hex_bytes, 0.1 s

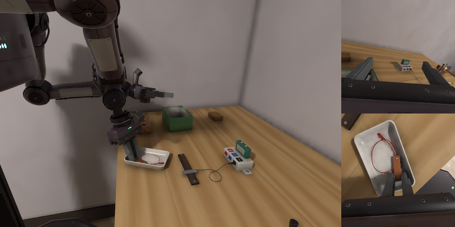R -119 378 529, 25 96 -8, -49 6 -87, 14. L -14 222 742, 95 0 -33, -31 -28 -91, 110. Camera 399, 1 38 92, 100 -2 0

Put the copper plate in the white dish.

800800800800800800BD1800800800800800800000
